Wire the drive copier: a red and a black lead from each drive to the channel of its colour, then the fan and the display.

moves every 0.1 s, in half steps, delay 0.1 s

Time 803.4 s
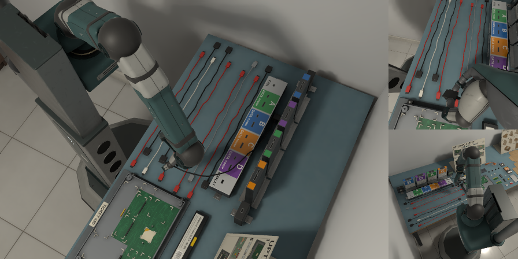C563 R458825380433573486558562553009t517530606i518563608m507545563e443699411

R542492504479530491500
R541492506482530491500
R544490506483530489500
R544488506481532488500
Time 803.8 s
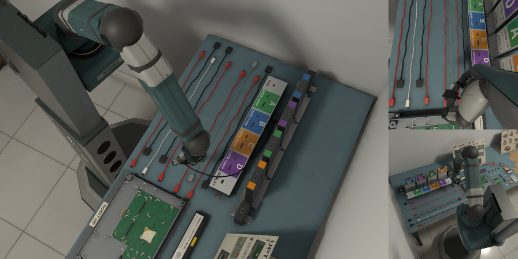C563 R468823382435575490571565529009t517530606i518563608m507545563e444696415

R544488508483532487500
R546488510485532486500
R547486511487530485500
R549484512488530483500
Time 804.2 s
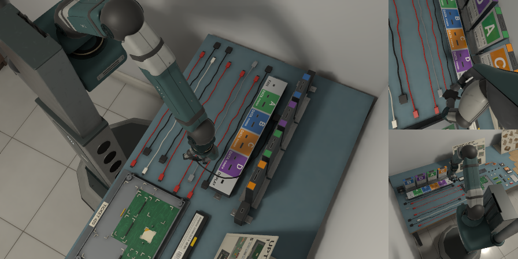C563 R478821384441581496581559503009t517530606i518563608m507545563e445692419

R549484512489532482500
R549482512492532481500
R550482513492530481500
R553482516493530480500
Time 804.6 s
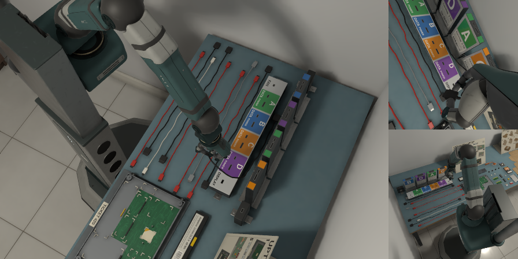C563 R489818386452588502586548480009t517530606i518563608m507545563e445689424

R558482516494530478500
R565484517497530478500
R569488518498528476500
R575492520499528474500
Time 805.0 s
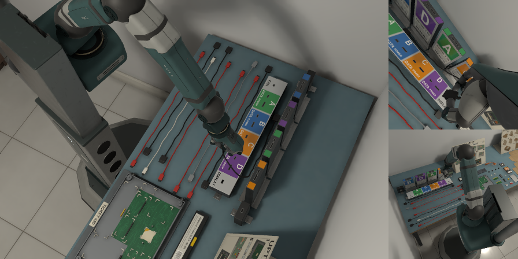C563 R502814390467594508585533459009t517530606i518563608m507545563e447688428

R581492522502528474500
R591494526505526474500
R595496530506526472500
R595500534508524473500
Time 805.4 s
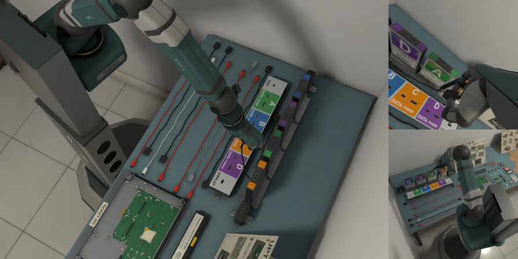C563 R521813395488598515580518443009t517530606i518563608m507545563e452691431

R595498537509524472500
R594496542512522471500
R587494541511520473500
R552496527509512482500
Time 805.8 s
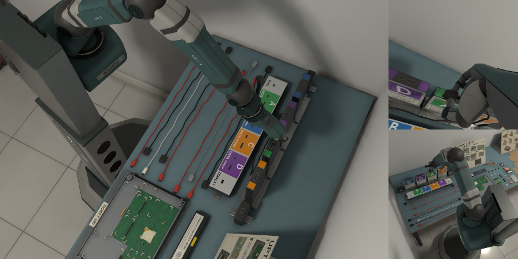C563 R542812403510597522572508431009t517530607i518563608m507545563e459697435

R517498511
hold
R500500500
hold
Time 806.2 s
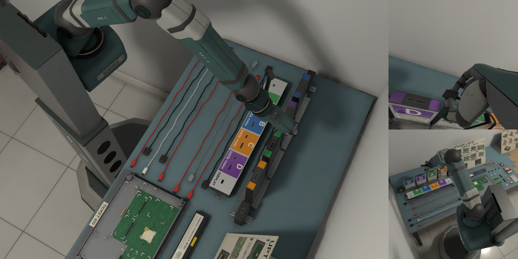C563 R546812405516596524569506428009t517530607i518563608m507545563e460697436

R500500500500500500500 B496500502
B489500506
B480500511
B471500515
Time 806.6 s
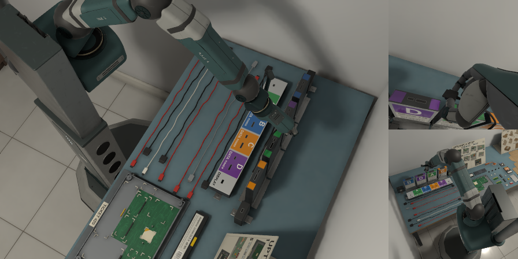C563 R545812405516596524570506429009t517530607i518563608m507545563e457697434

B463499519
B457499523
R499500502 B451499526
B445499528
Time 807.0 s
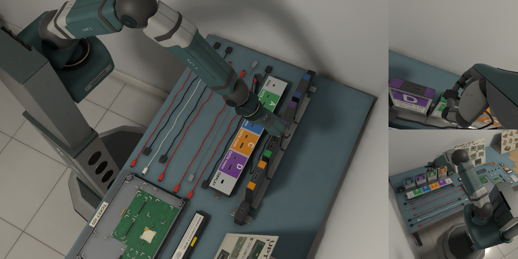C563 R537812402515596525574506433009t517530607i518563608m507545563e446697425

B439498532
R499498499 B435498534
B432498535
B429498536
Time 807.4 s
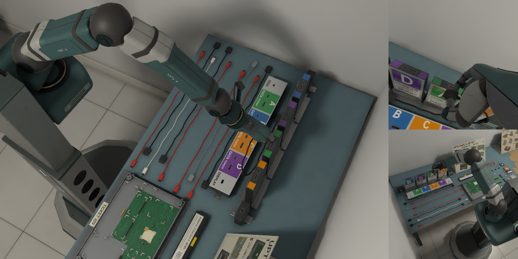C563 R524812397512596526580506441009t517530607i518563608m507545563e431697411

B428497538
B428497538
B429497537
B430497535
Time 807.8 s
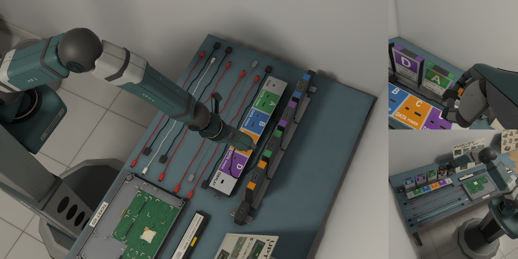C563 R510812390509596527586506450009t517530607i518563608m507545563e416697393

B432498534
B436498532
B441498531
B446498529
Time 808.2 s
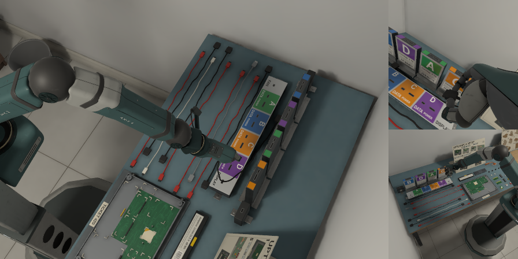C563 R497812382506596528591506459009t517530607i518563608m507545563e404697375

B452499524
B458499520
B466499517
R501500502 B474499514
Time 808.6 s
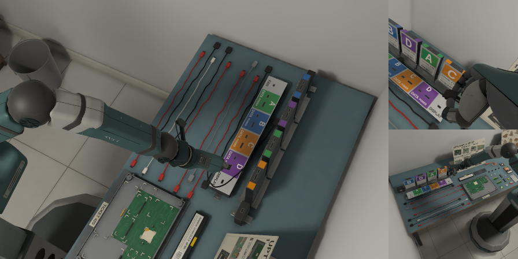C563 R489812375504596529594506466009t517530607i518563608m507545563e397697363

B482499509
B490499504
hold
hold
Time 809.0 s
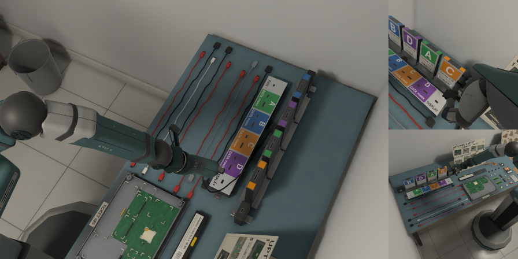C563 R487812372504596529595506468009t517530607i518563608m507545563e395697359

hold
R499500498
hold
hold
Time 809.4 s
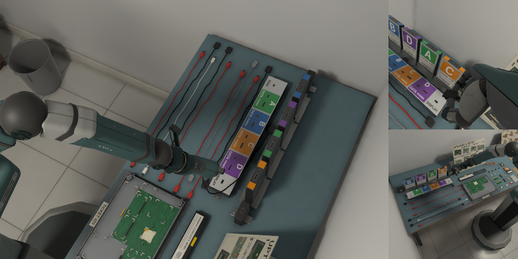C563 R487812372504596529595506468009t517530607i518563608m507545563e395697359

hold
R511500515510510493500 B500500500
R523500529519518484500
R528500536523520483500
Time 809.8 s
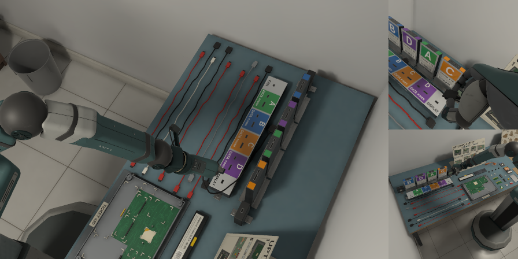C563 R488812374508594533593504464009t517530607i518563608m507545563e396698360

R531498534524520484500
R550498532524518484500
R571498529522516485500
R589502520515512491500
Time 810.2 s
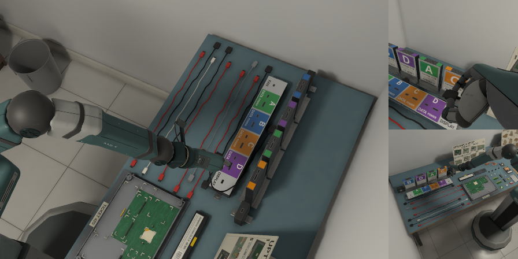C563 R498811382524585546588501452009t517530607i518563608m507545563e400705363

R597502509508508494500
R601500499
R600502493501502497500
R590510489499502498500
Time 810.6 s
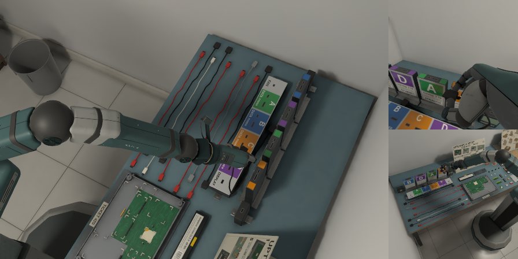C563 R519811384530582549585501448009t517530607i518563608m507545563e407722363

R571522486499502498500
R539532488
R513536494
R501524497
